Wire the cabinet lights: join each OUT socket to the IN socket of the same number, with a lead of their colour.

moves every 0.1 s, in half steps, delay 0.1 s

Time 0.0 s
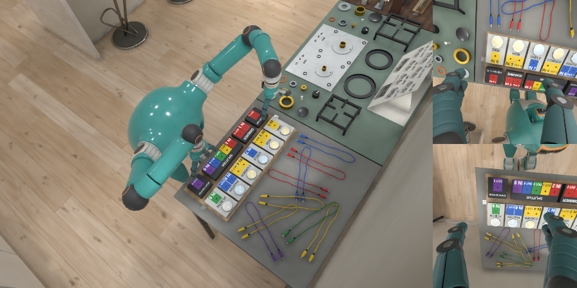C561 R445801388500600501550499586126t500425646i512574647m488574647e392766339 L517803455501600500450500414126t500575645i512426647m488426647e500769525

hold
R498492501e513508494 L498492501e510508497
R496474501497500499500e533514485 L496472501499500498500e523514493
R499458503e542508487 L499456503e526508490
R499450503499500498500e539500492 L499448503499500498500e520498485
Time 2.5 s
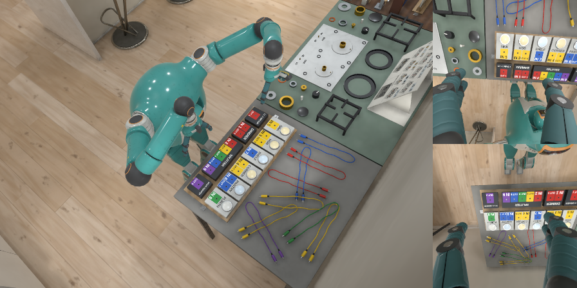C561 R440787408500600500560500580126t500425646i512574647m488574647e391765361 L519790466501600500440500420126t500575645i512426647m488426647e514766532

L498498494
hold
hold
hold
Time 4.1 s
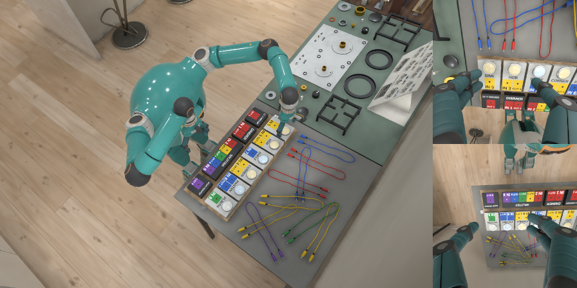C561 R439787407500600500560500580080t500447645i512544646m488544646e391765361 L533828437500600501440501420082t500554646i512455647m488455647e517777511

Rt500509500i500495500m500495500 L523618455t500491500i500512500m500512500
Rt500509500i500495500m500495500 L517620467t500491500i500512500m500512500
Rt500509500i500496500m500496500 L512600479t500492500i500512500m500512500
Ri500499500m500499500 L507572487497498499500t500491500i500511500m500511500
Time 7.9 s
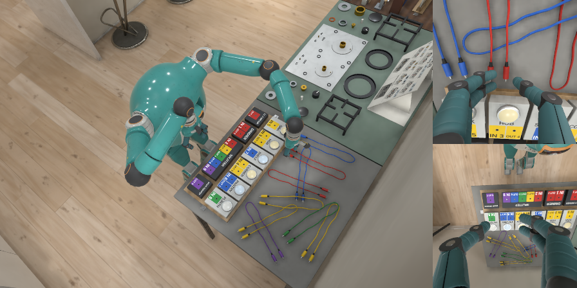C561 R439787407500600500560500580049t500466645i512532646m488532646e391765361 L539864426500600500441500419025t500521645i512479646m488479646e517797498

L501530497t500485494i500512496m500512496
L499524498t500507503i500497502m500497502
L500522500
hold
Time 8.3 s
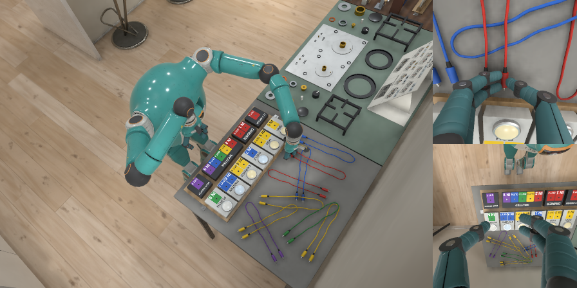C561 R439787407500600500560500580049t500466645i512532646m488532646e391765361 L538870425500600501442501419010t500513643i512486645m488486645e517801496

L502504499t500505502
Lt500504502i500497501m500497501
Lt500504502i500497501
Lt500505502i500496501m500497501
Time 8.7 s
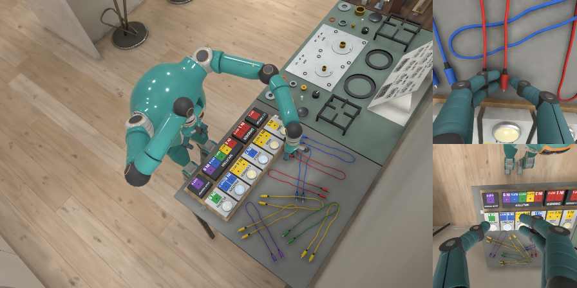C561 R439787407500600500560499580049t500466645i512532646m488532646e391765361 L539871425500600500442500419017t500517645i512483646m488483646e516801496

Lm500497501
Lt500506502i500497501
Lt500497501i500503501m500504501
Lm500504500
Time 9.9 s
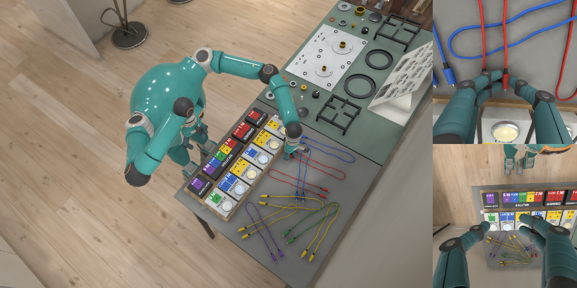C561 R439787407500600500560499580049t500466645i512532646m488532646e391765361 L538870425500600500442500419009t500514646i512488647m488488647e517801496

hold
hold
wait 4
Rt500492500i500509500m500509500 L501486504t500486494i500510496m500510496
Rt500490500i500511500m500511500 L501462504497494503500t500482492i500513495m500513495
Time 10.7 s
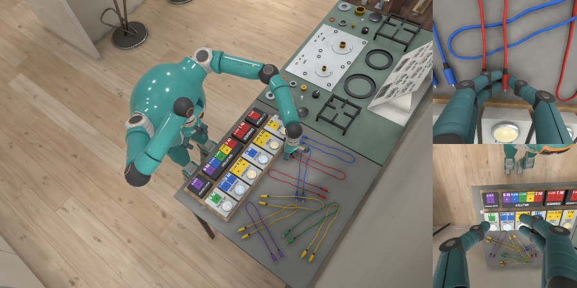C561 R439787407500600500560499580049t500466645i512532646m488532646e391765361 L538870425500600500442500419008t500513645i512488646m488489647e516801496

L503430501481474512500
L501414502467454523500m500513494
L503404501462444531500m500514494
L501404502462442537500
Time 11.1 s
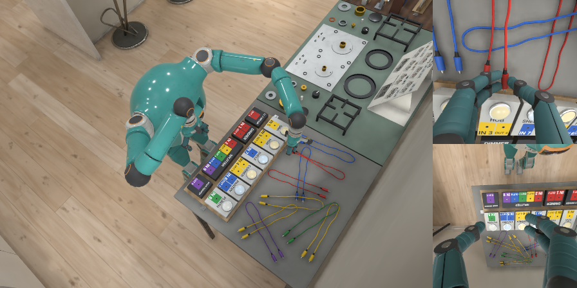C561 R439787407500600500560499580069t500456645i512543646m488543646e391765361 L539854425491598482464480409006t500512645i512488647m488489647e520795509

L503402501464442545500
L503402501466446551500
L502402499469450554500
L500402500470452558500
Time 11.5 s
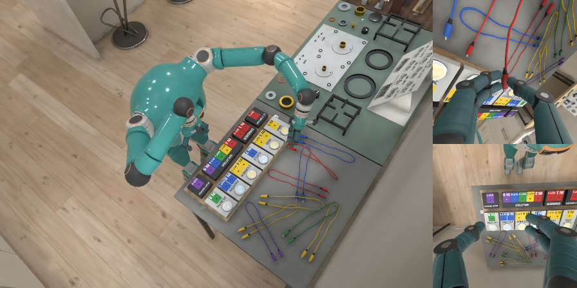C561 R439787407500600500560499580070t500456645i512543646m488543646e391765361 L539835424476585453509454412006t500512645i512488647m488489647e521794520

L500404500473456561500
L500404500475462567500
L502404499476466571500
L501406497477472572500e498508526
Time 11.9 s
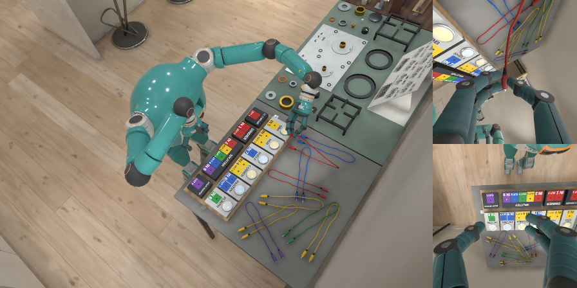C561 R439787407500600500560499580070t500456645i512543646m488543646e391765361 L538813424462557427559454434006t500512645i512488647m488489647e522795529

L499406498477478574500
R502502499 L499404498481482573500
R515512495502492493500e491502497 L499400496485484557500
R533526492506482486500e478508490 L498392494489484537500
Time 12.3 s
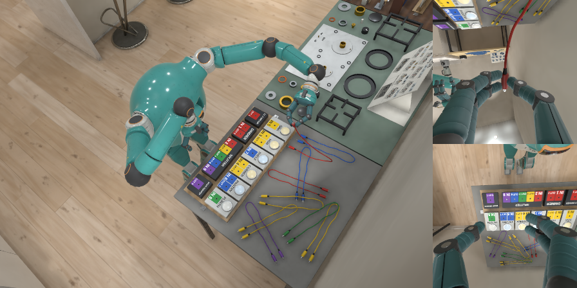C561 R439787407500600500560499580070t500456645i512543646m488543646e391765361 L538791423456521413587487453006t500512645i512488647m488489647e521797533

R558546486509470474500e467518483 L496384493495480516500
R579564479509460463500e471540476 L495380491497478505500
R591574475506454454500 L494378489500478500500
R599578475503454451500 L496382487500476500500
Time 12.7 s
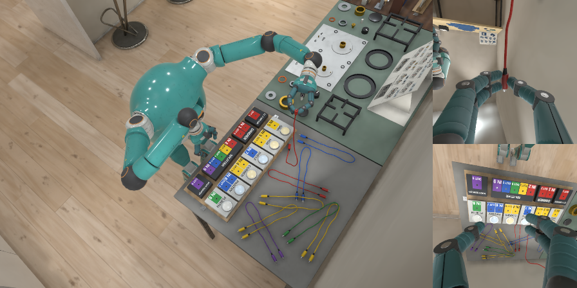C561 R452797404518598508540485590070t500456645i512543646m488543646e386769358 L538765422466508406594500466006t500512645i512488647m488489647e520788535

R602578476501454449500 L495376485500476500500
R600578477498454448500 L494382481500478500500
R600578477493456446500 L492380475500478500500
R600578477490460442500 L493382471500476500500
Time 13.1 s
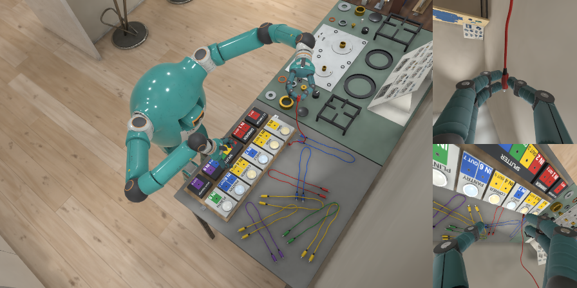C561 R474814400547586521500476597070t500456645i512543646m488543646e384787352 L537738418483509402598500483006t500512645i512488647m488489647e516772532

R596576478488464443500 L493384471500476500500
R590572480487470447500 L491390471498478501500
R569556485489478457500 L493412477498482501500
R544538488491486471500 L497440484500488500500
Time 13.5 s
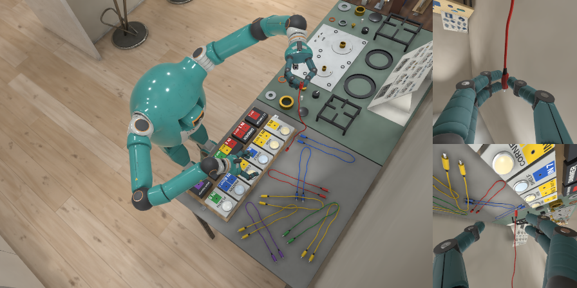C561 R496829395571563531467491594070t500456645i512543646m488543646e385806351 L536713412500508400600500500006t500512645i512488647m488489647e508756521

R523518495495494485500 L498468494500492500500
hold
R502500499
hold
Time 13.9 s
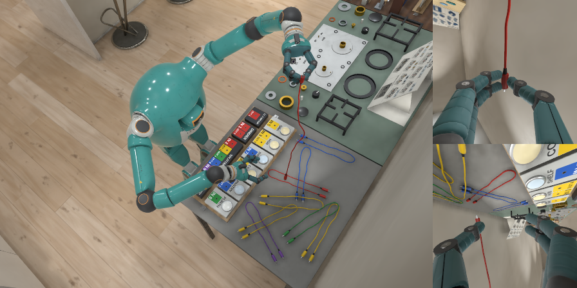C561 R502834394577554534460500592070t500456645i512543646m488543646e386813352 L535704410506509401600500506006t500512645i512488647m488489647e504750516

hold
hold
hold
hold
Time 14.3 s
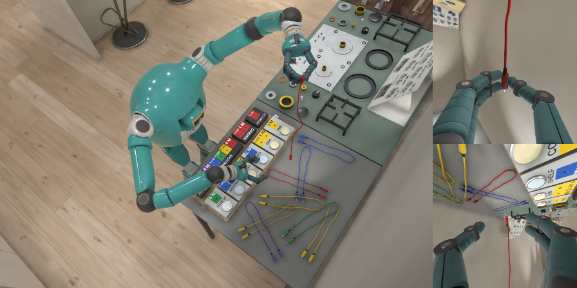C561 R502834394577554533460500592070t500456645i512543646m488543646e386813352 L535704410506509401600500506006t500512645i512488647m488489647e504750516

hold
hold
hold
Lt500484493i500514494
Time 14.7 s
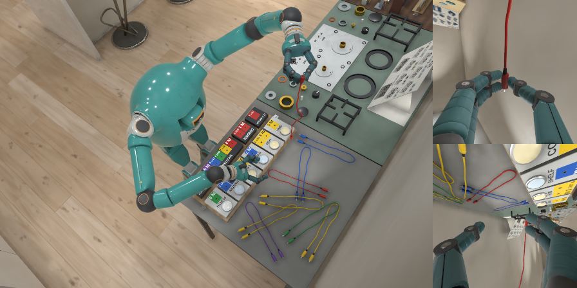C561 R502834394577554533460500592070t500456645i512543646m488543646e386813352 L535704410506508401600500506006t500512645i512488647m488489647e504750516

hold
hold
hold
hold
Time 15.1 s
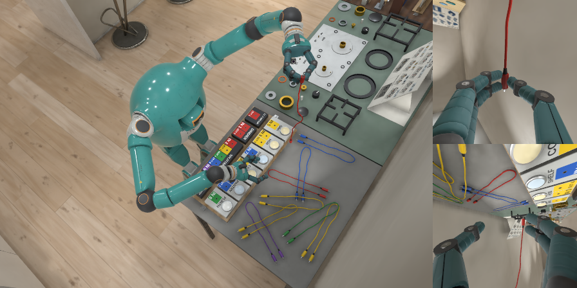C561 R502834394577554533460500592070t500456645i512543646m488543646e386813352 L535704410506508401600500506006t500512645i512488647m488489647e504750516

hold
hold
hold
hold
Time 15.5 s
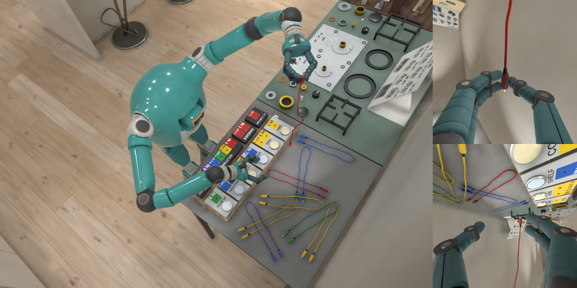C561 R502834394577554533460500592070t500456645i512543646m488543646e386813352 L535704410506508401600500506006t500512645i512488647m488489647e504750516

hold
hold
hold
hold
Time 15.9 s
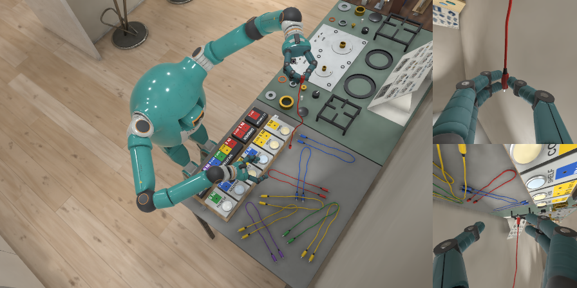C561 R502834394577554533460500592070t500456645i512543646m488543646e386813352 L535704410506508401600500506006t500512645i512488647m488489647e504750516

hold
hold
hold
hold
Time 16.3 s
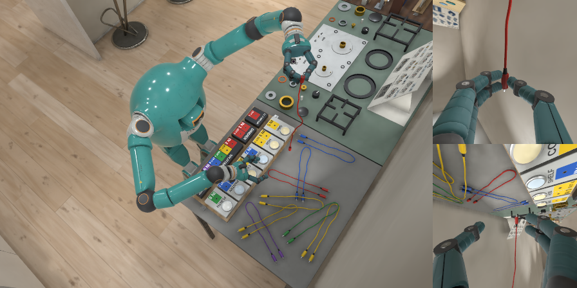C561 R502834394577554533460500592070t500456645i512543646m488543646e386813352 L535704410506508401600500506006t500512645i512488647m488489647e504750516

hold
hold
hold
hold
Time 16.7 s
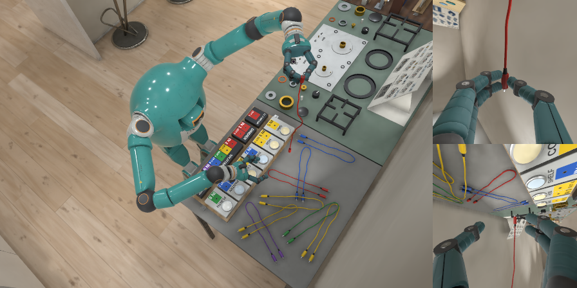C561 R502834394577554533460500592070t500456645i512543646m488543646e386813352 L535704410506508401600500506006t500512645i512488647m488489647e504750516

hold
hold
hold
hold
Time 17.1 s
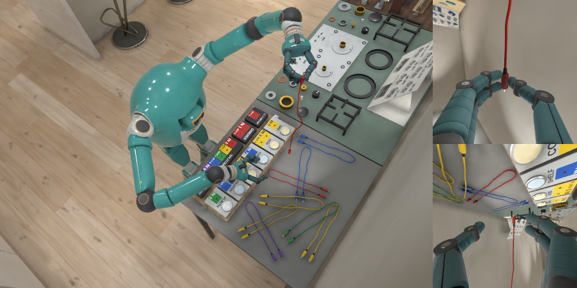C561 R502834394577554533460500592070t500456645i512543646m488543646e386813352 L535704410506508401600500506006t500512645i512488647m488489647e504750516

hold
Lm500515493
hold
hold
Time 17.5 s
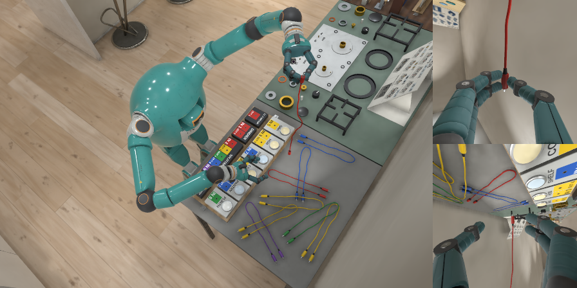C561 R502834394577554533460500592070t500456645i512543646m488543646e386813352 L535704410506508401600500506006t500512645i512488647m488489647e504750516

hold
hold
hold
hold
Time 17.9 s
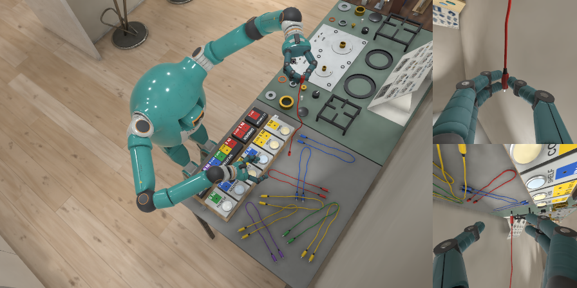C561 R502834394577554533460500592070t500456645i512543646m488543646e386813352 L535704410506508401600500506006t500512645i512488647m488489646e504750516

hold
hold
hold
hold
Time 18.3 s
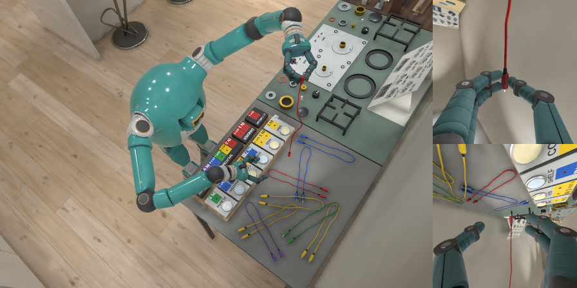C561 R502834394577554533460500592070t500456645i512543646m488543646e386813352 L535704410506508401600500506006t500512645i512488647m488489646e504750516

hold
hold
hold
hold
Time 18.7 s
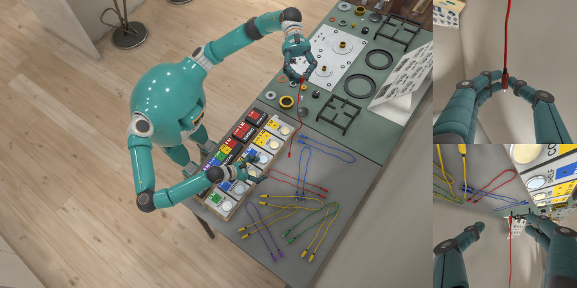C561 R502834394577554533460500592070t500456645i512543646m488543646e386813352 L535704410506508401600500506006t500512645i512488647m488489646e504750516

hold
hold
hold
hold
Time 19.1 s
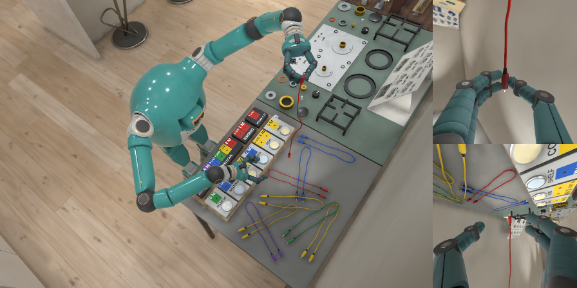C561 R502834394577554533460500592070t500456645i512543646m488543646e386813352 L535704410506508401600500506006t500512645i512488647m488489646e504750516

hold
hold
R523506512t500509500i500491500m500491500
R550512526t500512500i500488500m500488500
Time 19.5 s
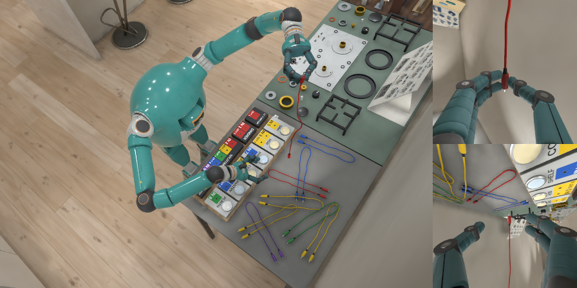C561 R502834394577554533460500592070t500456645i512543646m488543646e386813352 L535704410506508401600500506006t500512645i512488647m488489646e504750516

R580516540t500512500i500488500m500488500 L502500499
R595518548t500504500i500497500m500497500
R583518543t500505499i500496500m500496500
R562514531t500503500
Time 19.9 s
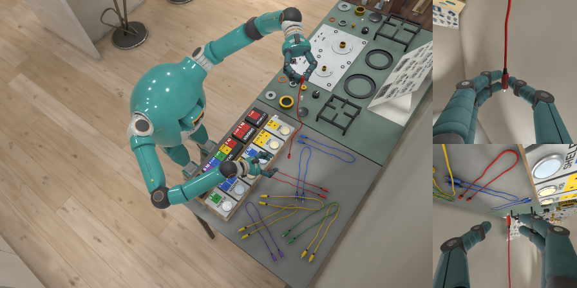C561 R518838402577554534460500592047t500468646i512532646m488532646e402816357 L535704410506509401600500506006t500512645i512488647m488489646e504750516

R532506515t500504500i500495500m500495500
R510500505t500501500i500499500m500499500
Rt500508498i500494499m500494499
Rt500501500i500498500m500498500
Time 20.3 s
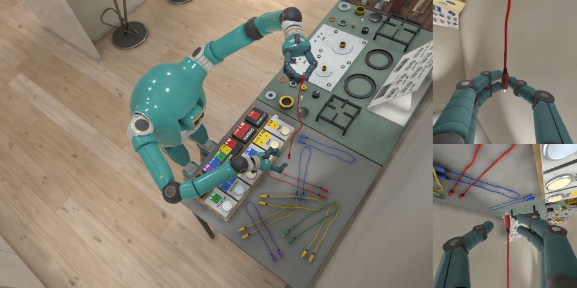C561 R526839406577555533460500592040t500472645i512528646m488528646e410818362 L535704410506508401600500506006t500512645i512488647m488489646e504750516

Rt500505499i500496499m500496499
Rt500498501i500500501m500500501
Rt500498501
Ri500501501m500501501
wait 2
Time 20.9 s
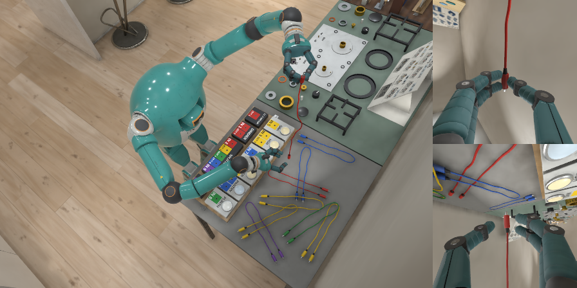C561 R526839406577554533460500592035t500473645i512526647m488526647e410818362 L535704410506508401600500506006t500512645i512488647m488489646e504750516

R515502508498500501500t500501500i500499500m500499500
R530504516t500506499i500495499m500495499
R536502520497500499500t500503500i500496500m500496500
R535500516t500504499i500496499m500496499e531492519
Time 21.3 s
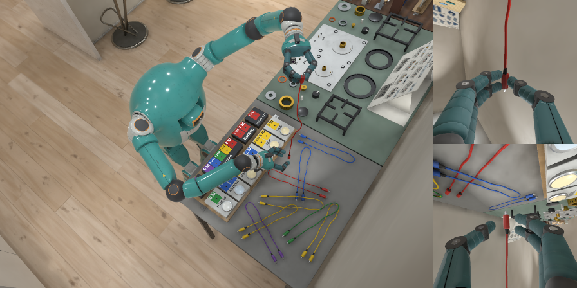C561 R531840409577555533460501592029t500477645i512523646m488523646e415818365 L535704410506508401600500506006t500512645i512488647m488489646e504750516

R521498508t500510497i500492498m500492498
R507500502t500503500i500498500m500498500
Rt500507498i500495499m500495499
Rt500496502i500502501m500502501
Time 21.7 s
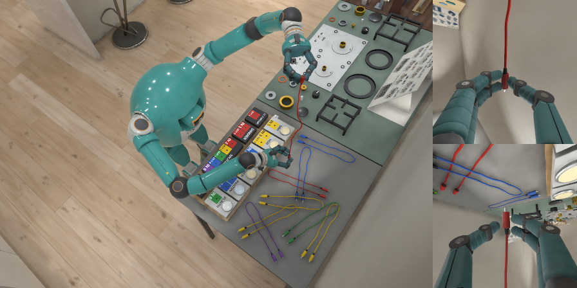C561 R534840410577555533460501592019t500482644i512518646m488518646e418817367 L535704410506508401600500506006t500512645i512488647m488489646e504750516

hold
Ri500503501m500503501
hold
Rt500499500
Rt500504500i500496500m500496500
R501498502t500505500
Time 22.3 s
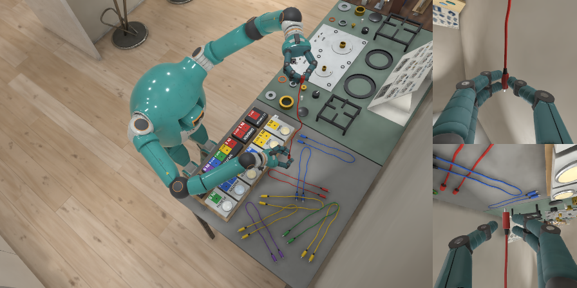C561 R534840410577555533460501592024t500479646i512520646m488520646e418817367 L535704410506508401600500506006t500512645i512488647m488489646e504750516

R501498504t500505500i500496500m500496500
Rt500505500i500496500m500496500
Rt500505500i500496500m500496500
Rt500505500i500496500m500496500
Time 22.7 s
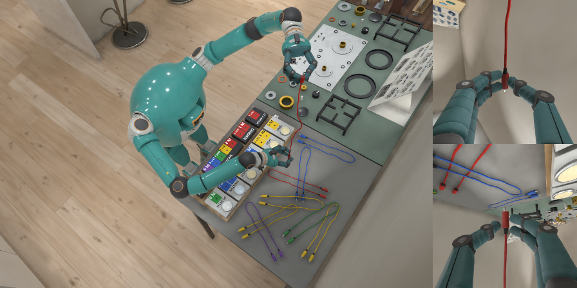C561 R534840411577555532460502592014t500485646i512515646m488515646e418817367 L535704410506508401600500506006t500512645i512488647m488489646e504750516

Rt500505500i500495500m500495500
Rt500500499i500501500
Rt500499499i500501499m500495500
Rm500495500
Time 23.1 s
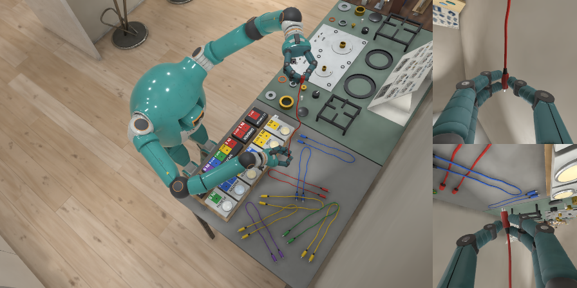C561 R534840411577555533460502592007t500488646i512514647m488511647e418817367 L535704410506508401600500506006t500512645i512488647m488489646e504750516

Rm500495500
Rt500503499i500498500m500498499
Rt500507497i500495498m500496497
Rt500508497i500494498m500496497
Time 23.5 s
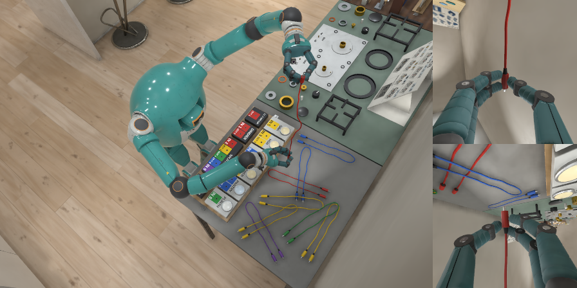C561 R534840411577555533460501592007t500487645i512514646m488507647e418817367 L535704410506508401600500506006t500512645i512488647m488489646e504750516

Rt500508497i500493498m500495498
Rt500509497i500492497m500495498
Ri500491497m500494498
Rt500509496i500490496
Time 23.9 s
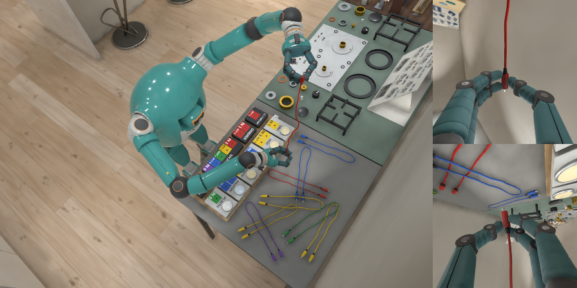C561 R534840411577555533460501592002t500490644i512514646m488506645e418817367 L535704410506508401600500506006t500512645i512488647m488489646e504750516

R497498499t500509496i500491497m500494498 L501504502499500498500
R494482494497498497500 L502520506503502489500
R491462486491496492500 L506544511505504477500
R484432476486494488500 L505576517509508462500
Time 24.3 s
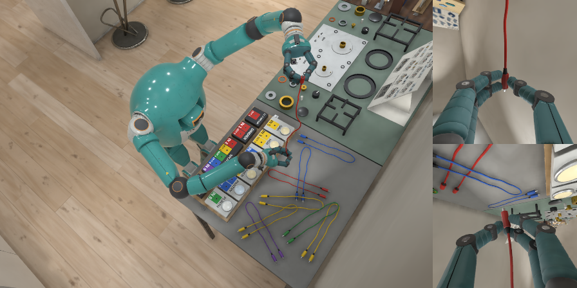C561 R533838410577554533460503592001t500491644i512514646m488504645e417816366 L535706410506509401600496505006t500512645i512488647m488489646e505751517

R478410469480494483500 L506602525513510448500e532544561
R474394464477492480500 L504616526515514441500e527548565
R474390464476492478500 L502622525516516438500
R476386466474492479500 L500624519516518438500
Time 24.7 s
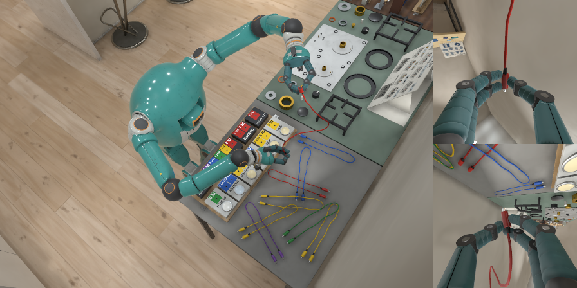C561 R529820403582549529457520588001t500491644i512514646m488503645e412808361 L537727415503516401592461497006t500512645i512488647m488489646e511760530

R479388467474494479500 L499624515515520436500
R482386470474494479500 L495624510515522436500
R483386474472494479500e482448495 L489624506514522437500
R484384476472496479500e485446499 L485622500512524438500
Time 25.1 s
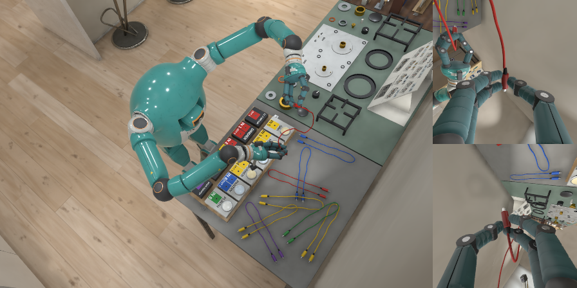C561 R525795396588540525458544579001t500491644i512514646m488504645e406798358 L536755418499527404562425478006t500512645i512488647m488489646e515772539

R485382480472498479500e490448503 L482624495514526437500
R490384482473498481500e498452507 L479624488514528437500
R493382485471498482500e502448512 L476620484510530440500
R494382487471498482500 L471622480511532442500
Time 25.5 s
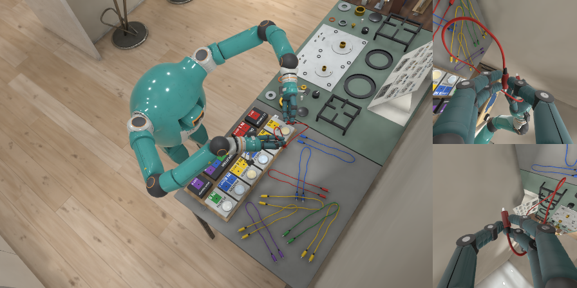C561 R522769391593530520465566567001t500491644i512514646m488504645e404786359 L532782417497537407515408463006t500512645i512488647m488489646e517781542

R496376493471500480500 L467614477510532440500
R500382494471500482500 L466618471511534442500
R501382497471502482500 L464614467508534445500e510530465
R503384501472502484500 L462612466506534448500
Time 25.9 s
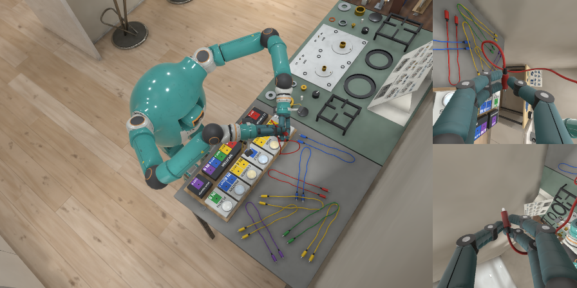C561 R521742389597521515475583550001t500491644i512514646m488504645e406775363 L525808412493547412465416458006t500512645i512488647m488489646e520790538

R503392501474502485500 L464602467508532451500
R503418501479502488500 L471578476505526463500
R503444501487502492500 L483550485503516476500
R503470501494502495500 L491526492502508487500
